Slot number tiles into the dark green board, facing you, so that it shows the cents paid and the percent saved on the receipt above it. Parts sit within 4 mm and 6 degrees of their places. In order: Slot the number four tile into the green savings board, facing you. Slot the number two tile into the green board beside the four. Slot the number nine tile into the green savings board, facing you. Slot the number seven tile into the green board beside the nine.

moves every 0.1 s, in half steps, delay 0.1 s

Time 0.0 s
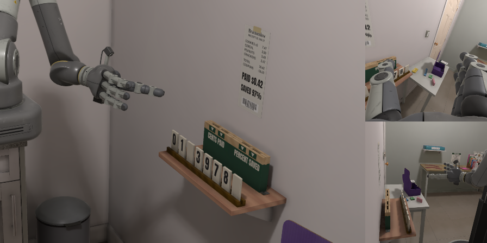C520 R478630664586507450452481414152t500408676i530590678m500590678r470590678e387532688

hold
Ri500503499r500503499
Ri500513494r500513494
Ri500520490r500520490
Ri500528483r500528483
Ri500522485r500522485
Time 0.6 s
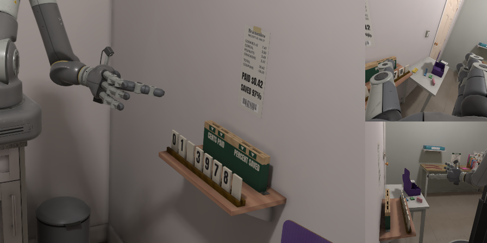C520 R478630664586507450452480414152t500408676i530605671m500590678r470605671e387532688

Ri500512491r500512491
Ri500506495r500506495
Ri500503497r500503497
Rt500501500m500499500
R502500501504500500500t500509500i500502498m500491500r500502498
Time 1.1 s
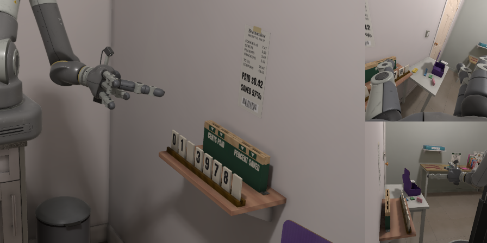C520 R478630664586507450452480414152t500407676i530623659m500590678r470623659e387532688

R504500504512498499500t500512500m500488500
R507498508524498497500t500511500m500489500
R512498513537498494500t500509499m500490499
R514500516546500494500t500507499m500489499
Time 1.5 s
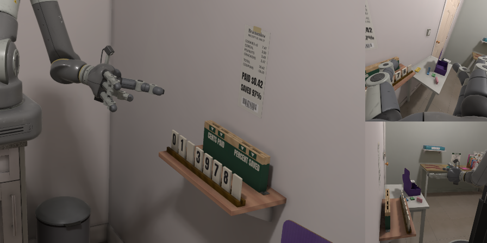C520 R478630666587511452453490413137t500418676i530622660m500578679r470622660e388530685

R515500519549502496500t500507499m500489499
R517500520549504496500t500507500m500488500
R517502520551504497500t500507500m500487500
R517504520550506498500t500508500m500487500
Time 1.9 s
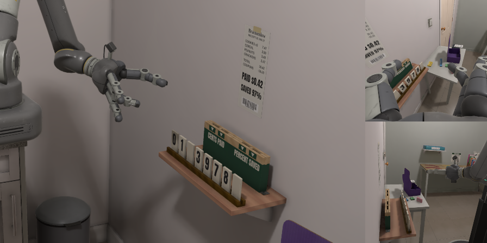C520 R482630670587525457451528417112t500427676i530622660m500563678r470622660e392521675

R517504520549510500500t500509500m500488500
R519504521548512502500t500509500m500488500
R519504521548514502500t500509500m500488500
R518506522548516502500t500509500m500488500
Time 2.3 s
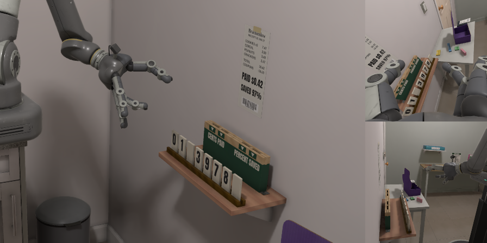C520 R486632674584539462446553434091t500435676i530622660m500550678r470622660e395517669

R519508521547520504500t500510500m500488500
R520508522545522505500t500510500m500488500
R520508522545522505500t500510500m500488500
R520510523545524505500t500511500m500488500
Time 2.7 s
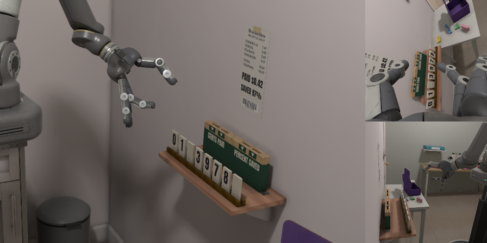C520 R490634679578553466437570466067t500445676i530622660m500536678r470622660e399514663

R519510521542526506500t500512500m500489500
R519510521540528505500t500512500m500495500
R520512522540530505500t500512500m500495500
R520514522539532506500t500512500
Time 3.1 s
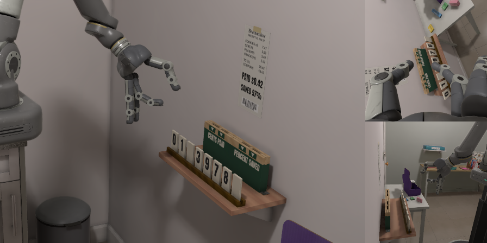C520 R494636684570566471432573504042t500458676i530622660m500523678r470622660e403514660

R519514521538534506500t500513500m500498500
R519514521538534506500t500513500
R519514521536534505500t500504499i500502498m500493498r500502498
R519514521535536502500t500510496i500499501m500481493r500499501
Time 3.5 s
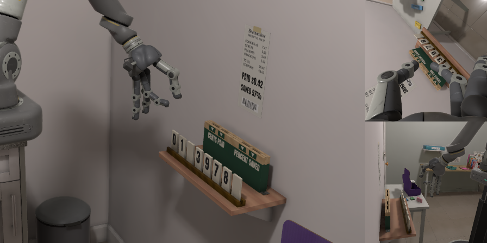C520 R498640689560576475436564542025t500472676i530622660m500521678r470622660e408515660

R519516521535536502500t500504499i500503497m500496499r500503497
R520518519534538504500t500511497i500500499m500491496r500500499
R520518519534538504500t500499502i500504496m500512504r500504496
R519518521532538503500t500498502i500505496r500505496
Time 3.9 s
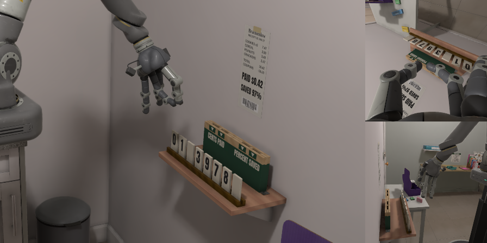C520 R502644695550584480454545577005t500481674i530619662m500509674r470619662e415517661

R518520518530538502500i500508493r500505496
R518520518533540501500i500505496r500505496
R516520517533540501500
R516522517531538500500
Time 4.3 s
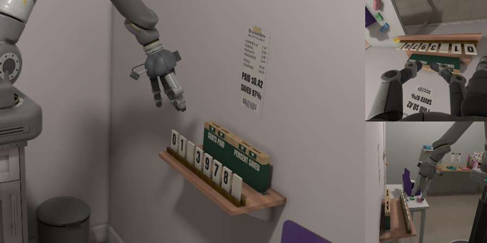C520 R506648699545588486477526594019t500478676i530625657m500520678r470624658e418519663

R515522519531538500500
R514524516531538500500
R515524514531538500500
R515524514534540499500
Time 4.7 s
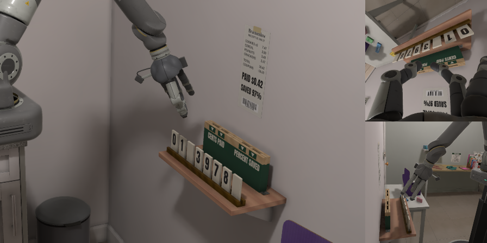C520 R509653703542591494507503600019t500478676i530625657m500520678r470625657e422522664

R515526514534540499500
R513526513533538501500
R512528513533536501500
R512530513534536499500
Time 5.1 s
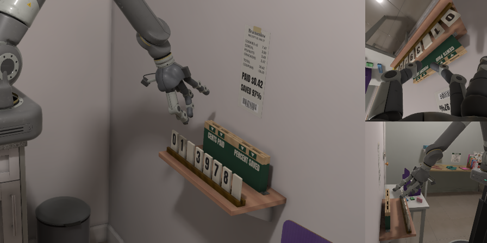C520 R512659706541591504537479591019t500478676i530625657m500521678r470625657e426525666

R510530512536536500500
R508534511535536502500
R510536507535536502500
R508536506535532502500
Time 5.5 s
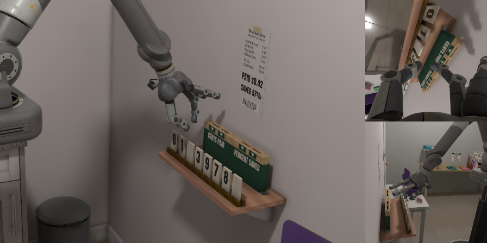C520 R515666709544589516560458568019t500478676i530625657m500521678r470625657e430528668

R504536504530526504500
R504528502521518502500
R500520500511508501500
R499510502504502500500
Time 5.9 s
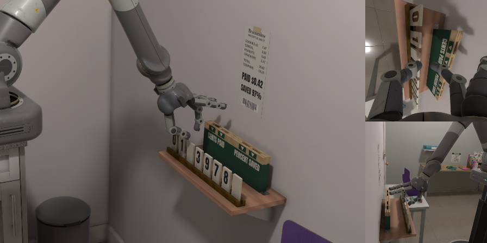C520 R516674710546585526573447543019t500478676i530625657m500521678r470625657e437532667

hold
hold
R498504499
R500516500
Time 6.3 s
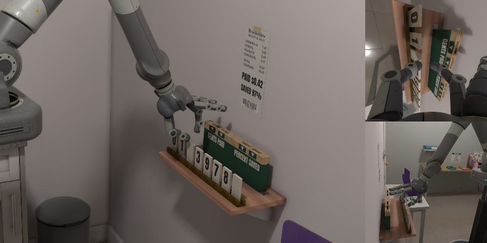C520 R516674711547584526573446542019t500478676i530625657m500521678r470625657e438533667

R502528501
R503540499
R501546498t500504500m500496500
R500540500t500505500
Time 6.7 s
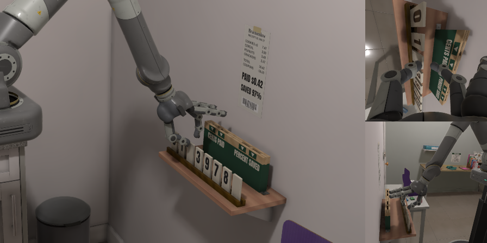C520 R516680711546585526573447542019t500478676i530625657m500521678r470625657e440536669

R499528502t500505500m500495500
R500514500t500505500m500495500
R498504499t500505500m500495500
Rt500501500m500495500
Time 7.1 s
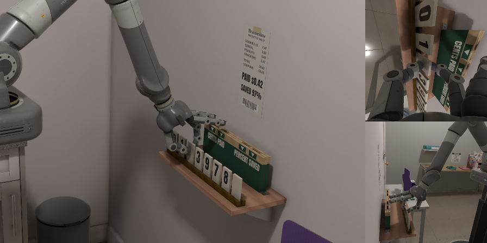C520 R517687711547584526573447542009t500483676i530625657m500516678r470625657e443541672

R500500500t500502499i500499501m500496498r500499501
Rt500505497i500495504m500492496r500496504
Rt500508496i500493506m500489495r500493506
Ri500493506m500490496r500492507
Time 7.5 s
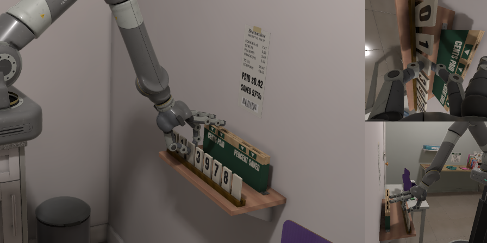C520 R516687711546585526573447542007t500483676i530624658m500514678r470624658e443541672

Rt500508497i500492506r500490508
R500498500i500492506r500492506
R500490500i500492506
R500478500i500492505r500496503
